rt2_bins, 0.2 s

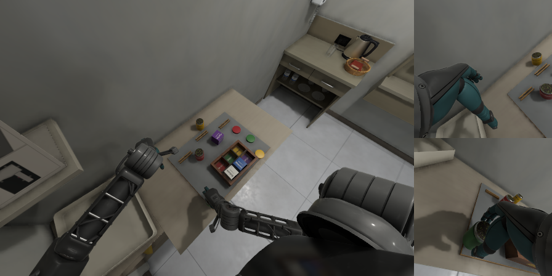R 255 -118 79, 0 0 -100, 98 -18 0, 72, tips 15 3 125, 24 90 126, 6 90 126, -10 40 66. L 517 -50 357, 0 0 -100, -98 18 0, 96, tips 15 12 123, 21 -106 124, 4 -106 125, -13 -107 122. Base. Camera 207 -45 928, 34 -33 -88, -69 -72 0

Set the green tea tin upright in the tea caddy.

0 128 128 128 128 128 128 99 128 134 128 128 121 128 128 120 128 128 128 128 128 128 128 128 128 128 0 128 128 128 128 128 128 128 128 128 128 128 128 128 128 128
